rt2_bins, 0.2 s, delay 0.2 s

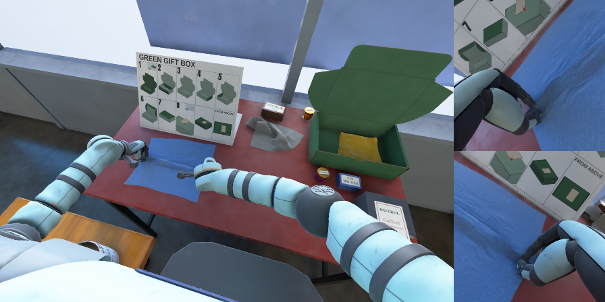R 419 203 809, -1 28 -96, 100 0 -1, 0, tips 14 32 101, 14 45 101, 5 36 60. L 423 453 809, -1 -1 -100, -100 -1 1, 0, tips 14 -33 101, 14 -47 101, 5 -37 59. Base. Head 15 52. Camera 84 23 1465, 56 16 -81, 26 -97 -1

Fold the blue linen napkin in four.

0 127 128 129 128 128 128 142 128 127 128 128 129 127 128 128 128 128 128 128 128 128 128 246 129 127 128 128 129 128 128 128 127 128 128 128 128 128
